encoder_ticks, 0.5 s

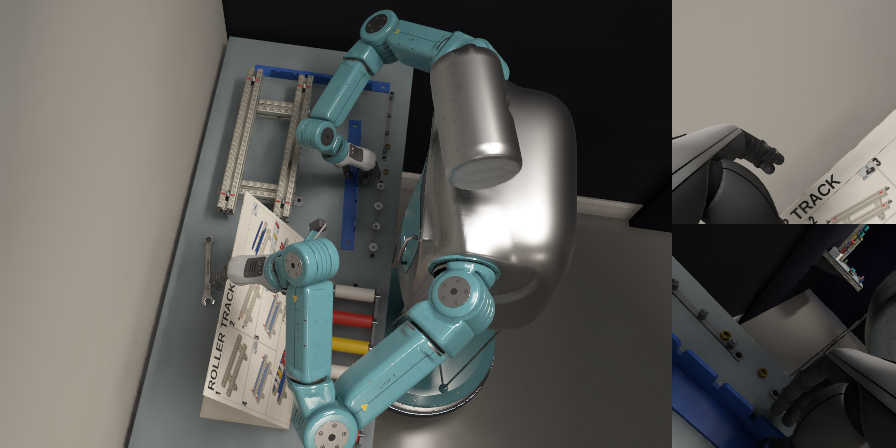R joints 55 42 -82 111 88 -99 -115, 262 -196 820, 0 0 -100, -100 -7 0, 23, tips 15 28 125, 21 66 126, 4 66 126. L joints 71 49 -32 134 64 -115 59, 419 236 1142, 0 0 -100, -100 0 0, 96, tips 15 12 123, 21 -106 124, 4 -106 125. Torso joints 328. Base. Camera 262 657 2365, 2 -42 -91, -99 -14 4
2672,2523,1120,3308,3045,926,741,23,15,28,125,21,66,126,4,66,126,2852,2608,1683,3578,2780,735,2725,96,15,12,123,21,-106,124,4,-106,125,328,0,0,2048

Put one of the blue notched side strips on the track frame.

2659,2516,1112,3285,3027,939,723,15,15,35,125,21,60,126,4,60,126,2852,2609,1683,3578,2780,735,2725,96,15,12,123,21,-106,124,4,-106,125,328,0,0,2048
